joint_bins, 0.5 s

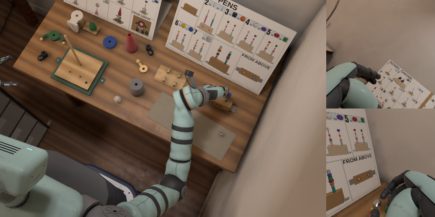R joints 38 23 -7 92 23 -104 126, 630 -308 133, 53 16 -83, 33 -94 2, 12, tips 15 22 91, 14 57 92, 5 36 60. L joints -35 32 13 137 53 -3 72, 350 329 210, 72 -69 -1, -69 -72 -9, 81, tips 13 10 103, 18 -89 104, 3 -89 105. Torso joints 247. Base. Camera 141 -353 1368, 26 13 -96, 44 -90 -1

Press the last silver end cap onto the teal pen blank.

91 129 141 171 128 112 137 38 128 128 128 128 128 128 128 128 128 128 128 128 128 128 127 128 255 128 128 128 128 128 128 128 128 128 128 128 128 128
